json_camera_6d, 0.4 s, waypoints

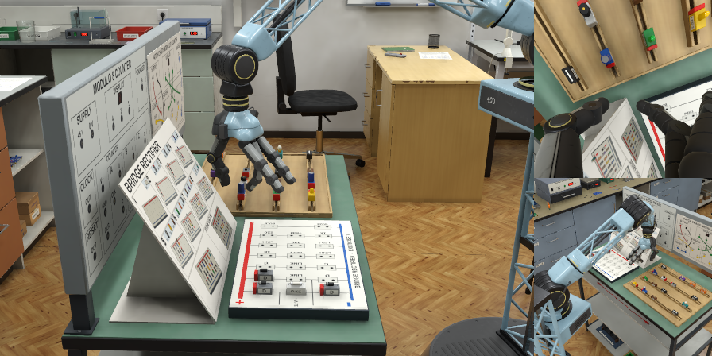R -70 5 1481, 1 93 36, 88 16 -44, 45, tips 0 -35 176, 30 125 157, 0 33 178, -30 125 157. Camera 630, -1 -94 -35
{"arm": {"position": [-0.070, 0.005, 1.481], "rotation": [0.469, -0.318, 0.824, 0.883, 0.159, -0.441], "gripper": 0.045, "thumb": [0.000, -0.035, 0.176], "index": [0.030, 0.125, 0.157], "middle": [0.000, 0.033, 0.178], "ring": [-0.030, 0.125, 0.157]}}

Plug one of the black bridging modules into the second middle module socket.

{"arm": {"position": [-0.153, -0.008, 1.567], "rotation": [0.051, -0.352, 0.935, 0.999, 0.009, -0.051], "gripper": 0.046, "thumb": [0.000, -0.035, 0.175], "index": [0.030, 0.125, 0.157], "middle": [0.000, 0.033, 0.178], "ring": [-0.030, 0.125, 0.156]}}
